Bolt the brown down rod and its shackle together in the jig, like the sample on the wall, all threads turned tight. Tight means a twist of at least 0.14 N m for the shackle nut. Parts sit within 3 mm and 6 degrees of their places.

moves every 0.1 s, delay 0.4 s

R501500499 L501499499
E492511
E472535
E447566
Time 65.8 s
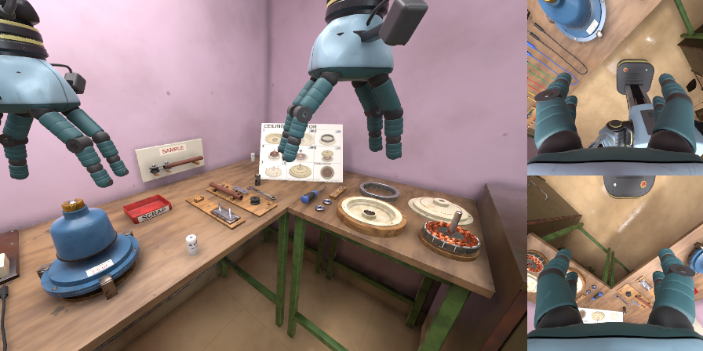C522 R526519314500600500400500492112t519434631i519566631m481566631r481434631e566503261 L434528311500600500600500509112t519566631i519434631m481434631r481566631e411510248 E495522

E429588
E429588
E447566
hold
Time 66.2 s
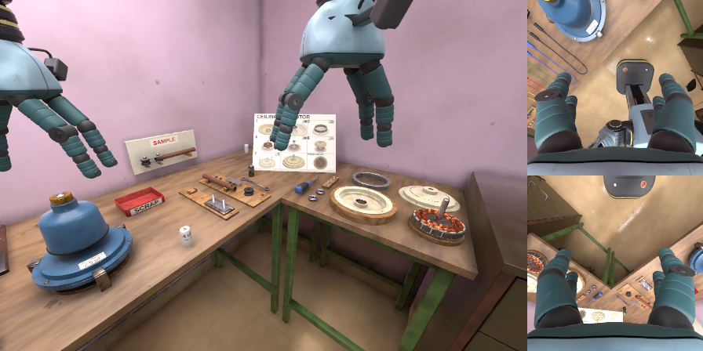C526 R521518315500600500401500486112t519434631i519566631m481566631r481434631e564501265 L430526307500600500599500514112t519566631i519434631m481434631r481566631e410508243 E492526

hold
hold
hold
L501500499
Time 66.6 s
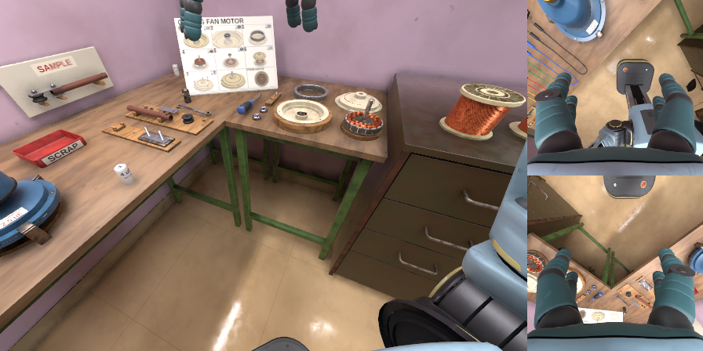C546 R496510318500600500408500460112t519434631i519566631m481566631r481434631e551493281 L411519286500600500592500540112t519566631i519434631m481434631r481566631e409501219 E477545

hold
R501499499
R501497499 L501497499
R501492499e499493500 L501492499e500493501
R501485499e500485500 L501485499e500485501
R501477499e499477501 L501476499e500477501
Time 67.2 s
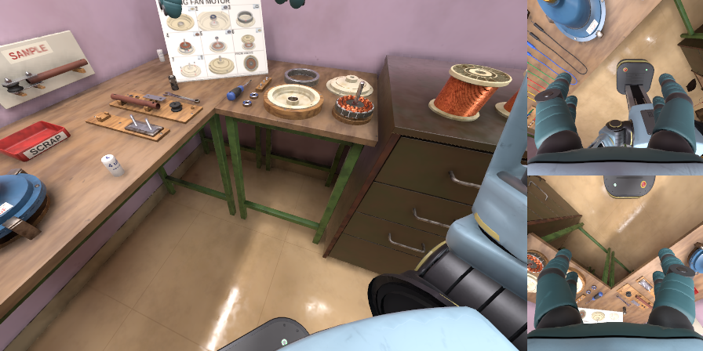C548 R494510319500600500410500457112t519434631i519566631m481566631r481434631e550493283 L410518284500600500590500543112t519566631i519434631m481434631r481566631e409500217 E475547

R501469499e497474501 L501469499e501472502
R501465499e494470497 L501465499e502470503
R501465499e493469495 L501465499e503469503
R501467499e495469496 L501467499e502469502
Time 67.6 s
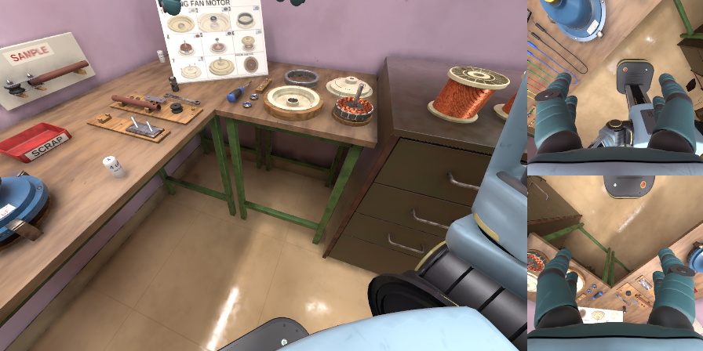C548 R494509318500600500410500457112t519434631i519566631m481566631r481434631e550494283 L410518284500600500590500543112t519566631i519434631m481434631r481566631e409501217 E475547

R501469499e498470499 L501469499e501470501
R501470499e500471501 L501470499e499471501
R501471499e501471503 L501471500e499471501
R501470499e499470501 L501470500e500470501
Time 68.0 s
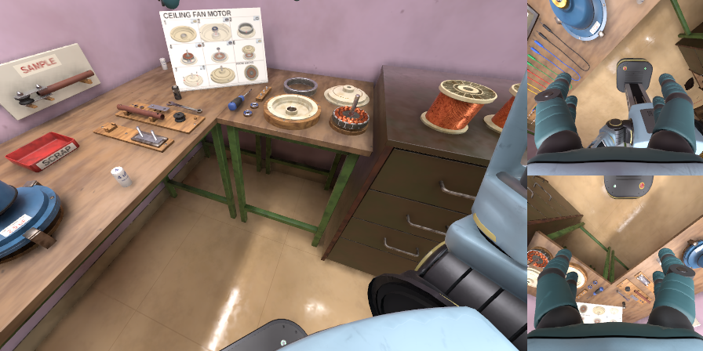C548 R494508318500600500409500457112t519434631i519566631m481566631r481434631e549494282 L410516284500600500590500543112t519566631i519434631m481434631r481566631e410501217 E475547

R501470499e499470501 L501469499e500470501
R501470499e500471502 L501469499e500470501
R501470499e500471501 L501469499e500471501
R501471499e501471503 L501471499e499471501
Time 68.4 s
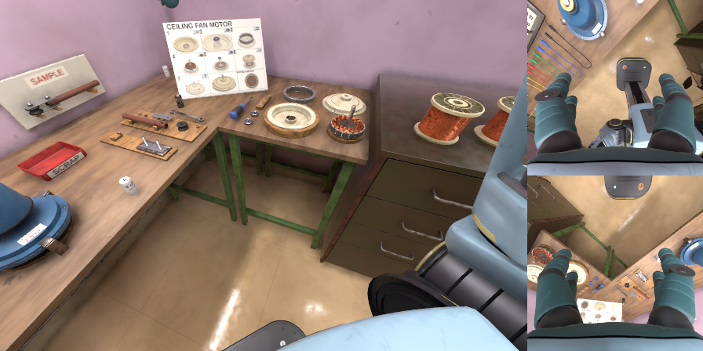C548 R494508318500600500409500457112t519434631i519566631m481566631r481434631e548494282 L410516284500600500590500543112t519566631i519434631m481434631r481566631e410501218 E475547

R501474499e504472504 L501474499e498471499
R501481499e505476504 L501481499e497476498
hold
hold
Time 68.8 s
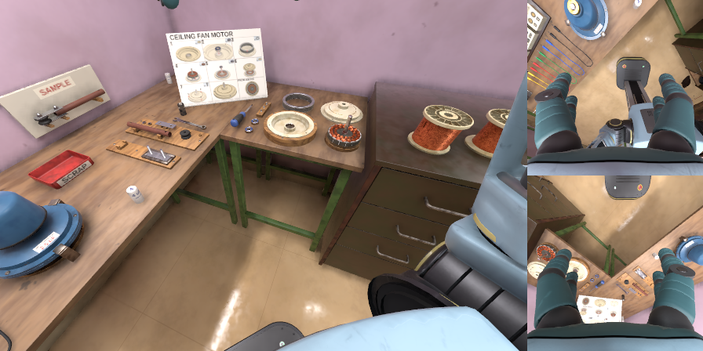C548 R494508318500600500410500457112t519434631i519566631m481566631r481434631e548492282 L409516284500600500590500543112t519566631i519434631m481434631r481566631e410500218 E475547

hold
L501498499
hold
hold
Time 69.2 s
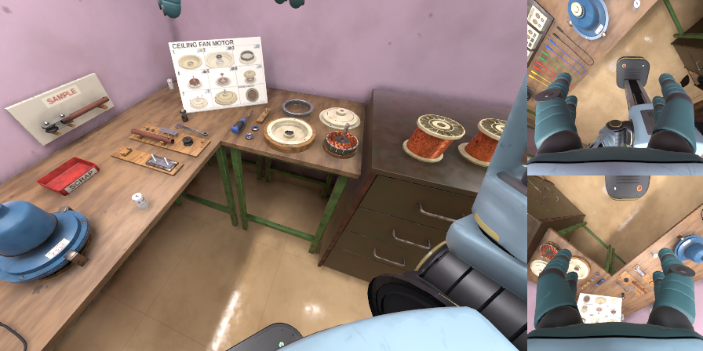C548 R494510318500600500410500457112t519434631i519566631m481566631r481434631e550493283 L409518284500600500590500543112t519566631i519434631m481434631r481566631e409500217 E475547

hold
B501500501
B505497507
R501499500 B513493517
B522489530
B531485542
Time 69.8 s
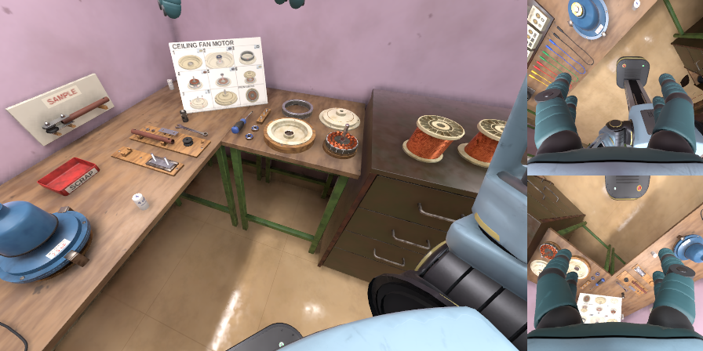C548 R494510318500600500410500457112t519434631i519566631m481566631r481434631e550493283 L410518284500600500590500543112t519566631i519434631m481434631r481566631e409500217 E475547

B538481552
B545478561
B551476569
B556475575
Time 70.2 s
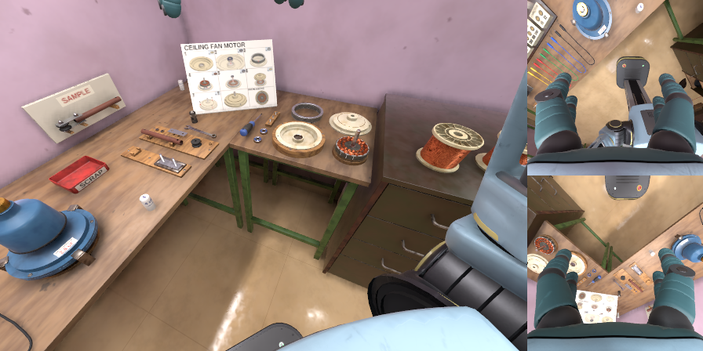C547 R494509319500600501409500457112t519434631i519566631m481566631r481434631e550493282 L409518284500600500590500543112t519566631i519434631m481434631r481566631e409500218 E475547

B558473579
B560473580
B560473580
B559474579
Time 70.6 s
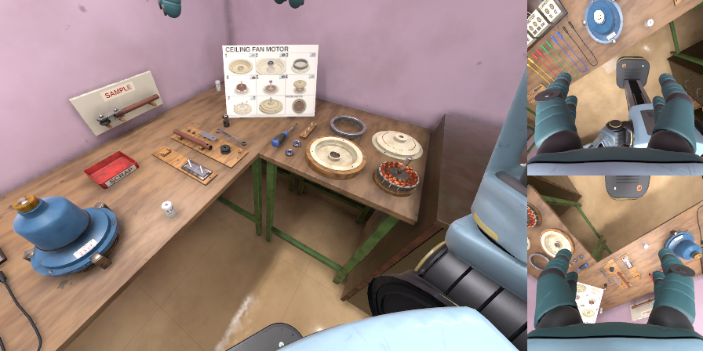C547 R494509319500600500410500457112t519434631i519566631m481566631r481434631e551493279 L409518284500600500590500543112t519566631i519434631m481434631r481566631e408500217 E475547

B555474575
B551476569
B546478562
B539481553
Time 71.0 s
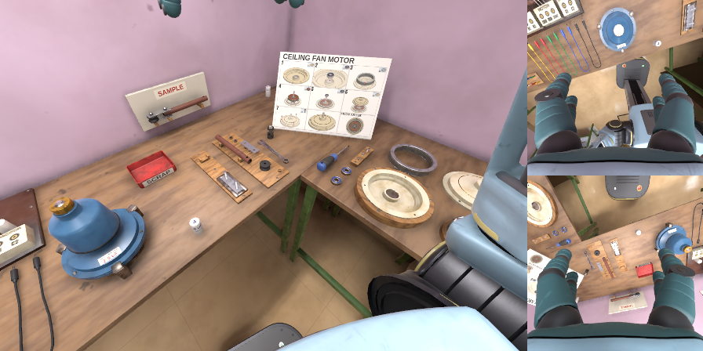C548 R494509319500600500410500457112t519434631i519566631m481566631r481434631e551493278 L409518284500600500590500543112t519566631i519434631m481434631r481566631e409500216 E475547

R500499497 B531485543
B523489532
B514493520
hold
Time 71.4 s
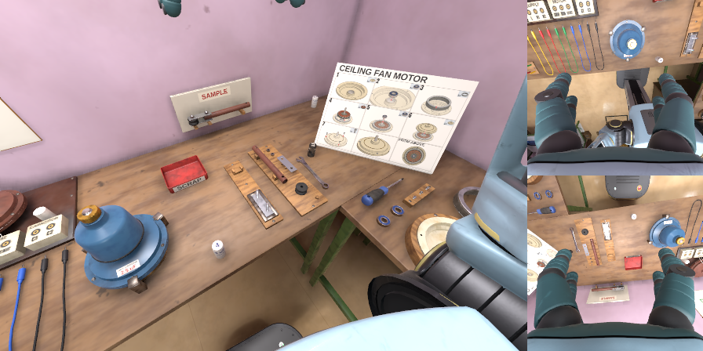C548 R494509318500600500410500457112t519434631i519566631m481566631r481434631e550493282 L410518283500600500590500543112t519566631i519434631m481434631r481566631e409500216 E475547

hold
R502501498t500501500i500499500m500499500r500501500 B500500500
R504512505t500512500i500488500m500488500r500512500e508504510
R508526514e520508519
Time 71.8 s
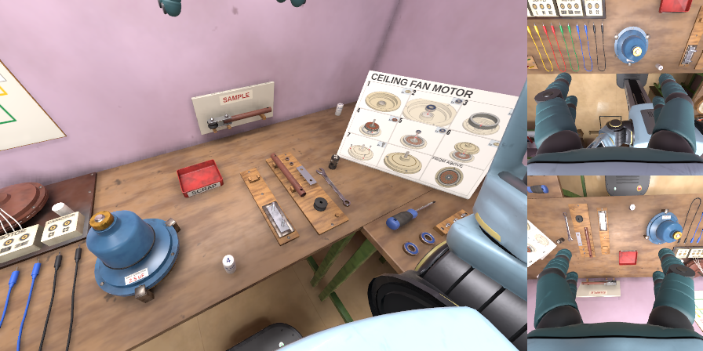C548 R494509318500600500410500457112t519434631i519566631m481566631r481434631e551492281 L410518283500600500590500543112t519566631i519434631m481434631r481566631e409500215 E475547

R513541521t500511499i500489499m500489499r500511499e532514529
R518551524t500511499i500490499m500490499r500510499e539521537
R521558526t500512500i500489500m500489500r500511500e541529542
R522562528t500513500i500488500m500488500r500512500e539533541
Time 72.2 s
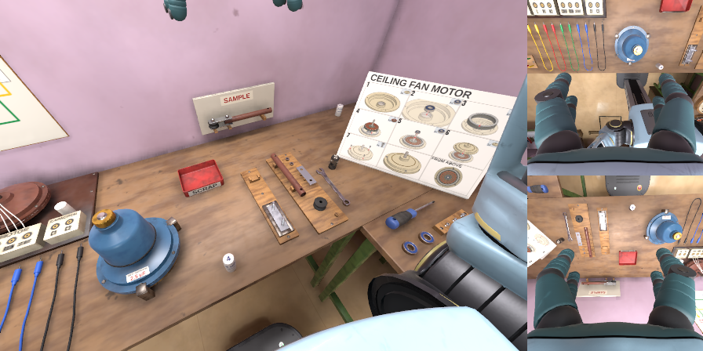C547 R494511319500600501410500457102t519441632i519560632m481560632r481440632e551493284 L409518284500600500590500543112t519566631i519434631m481434631r481566631e409500217 E475547

R522564530500499500500t500513500i500488500m500488500r500512500e534532534
R521565530t500512500i500488500m500488500r500512500e530529526
R521565530500499500500t500512500i500488500m500488500r500512500e526527520
R521565529t500505500i500488500m500488500r500512500e525530521
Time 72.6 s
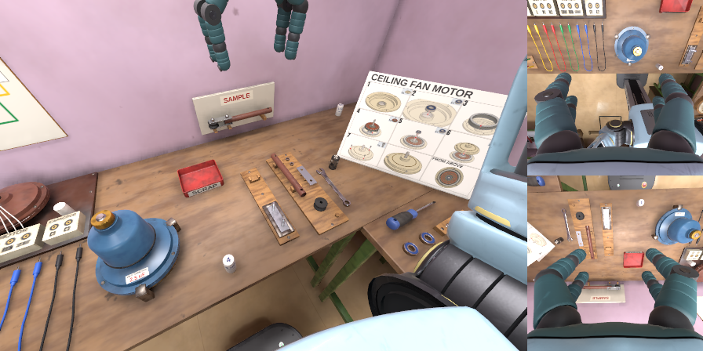C548 R499527327500600500409500457075t519456631i519547631m481547631r481453631e561498293 L410518284500600500590500543112t519566631i519434631m481434631r481566631e409500217 E475547

R522565529t500505500i500495500m500495500r500505500e523533521
R522565530i500495500m500495500r500505500
R522566530t500505499i500494499m500494499r500506499
R522566530501499500500t500501500i500497500m500497500r500503500e516537518
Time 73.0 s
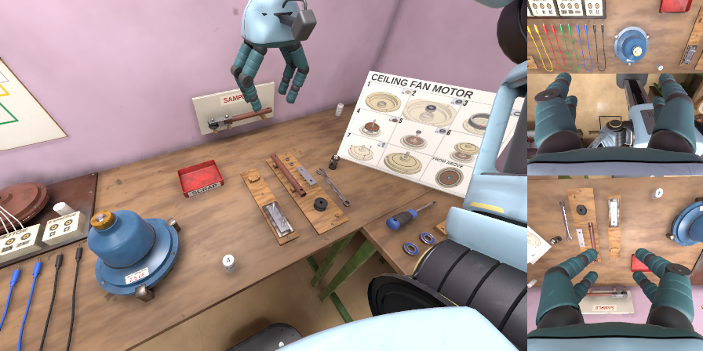C548 R505547336500600500410500457046t519471631i519533631m481533631r481467631e571507302 L410518284500600500590500543112t519566631i519434631m481434631r481566631e409500217 E475547

R521566530
R521566529e513539516
R520567528
R519568525
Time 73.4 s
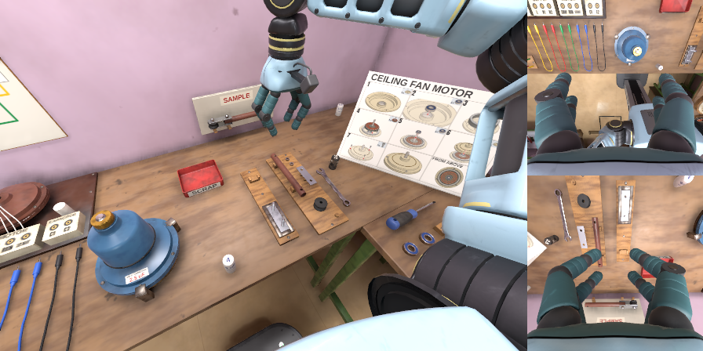C548 R513570347500600500410500456034t519475631i519525631m481525631r481475631e579520310 L410518284500600500590500543112t519566631i519434631m481434631r481566631e409500217 E475547

R515566521e504534512
R512563516
R508554510500499501500
R504543505
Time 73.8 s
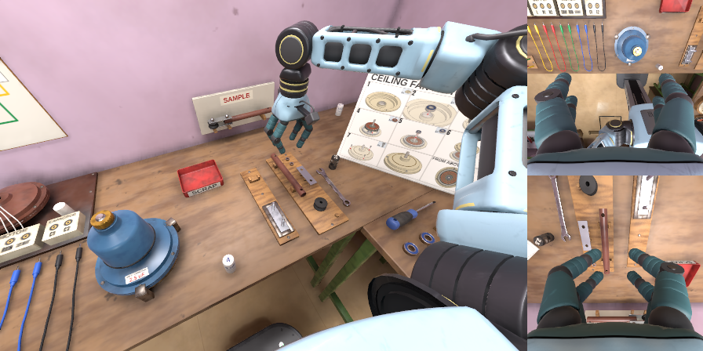C548 R519591357500600500410500455035t519474631i519526631m481526631r481474631e583532315 L410518284500600500590500543112t519566631i519434631m481434631r481566631e409500216 E475547

R502527501
R501514499501500500500
hold
hold
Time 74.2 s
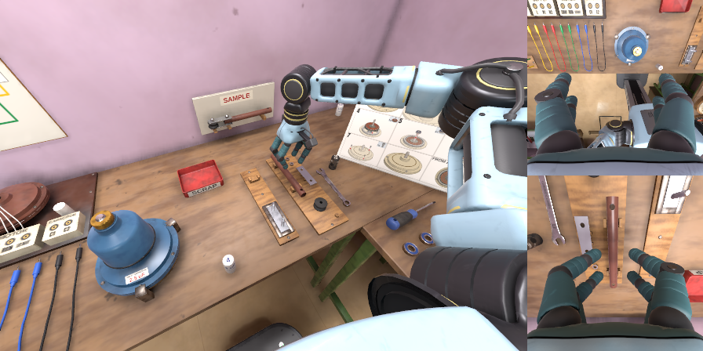C548 R522609361500600500411500455035t519474631i519526631m481526631r481474631e583540317 L410518284500600500590500543112t519566631i519434631m481434631r481566631e409500216 E475547

R500499499
hold
hold
hold
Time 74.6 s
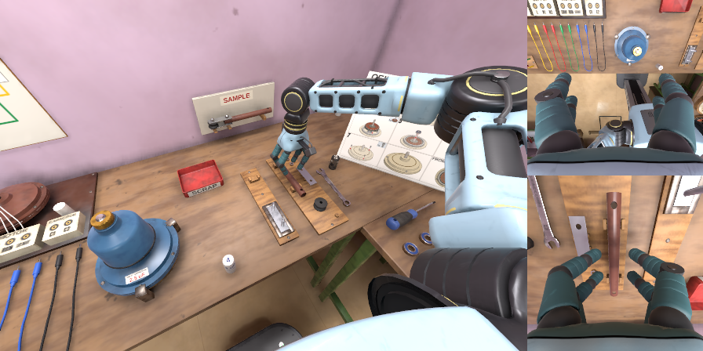C548 R522613361500600500411500455035t519474631i519526631m481526631r481474631e583542318 L410518284500600500590500543112t519566631i519434631m481434631r481566631e409500216 E475547

hold
R500498498
hold
hold
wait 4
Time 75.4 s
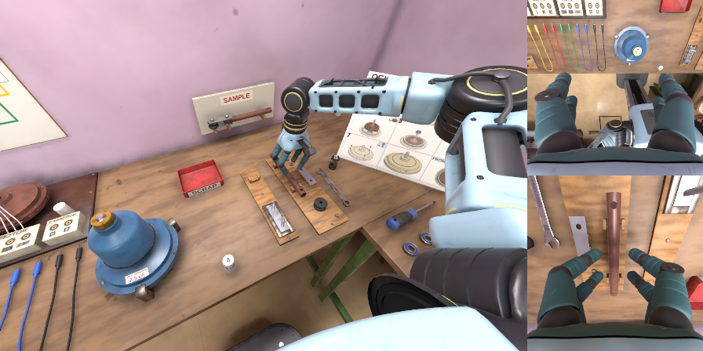C548 R522612361500600500411500455035t519474631i519526631m481526631r481474631e583541318 L410518284500600500590500543112t519566631i519434631m481434631r481566631e409500216 E475547

hold
R502507497
R503516496
R504524495500501500500
R504528495
R503526496
R502521497500501500500e499513503
R501513498
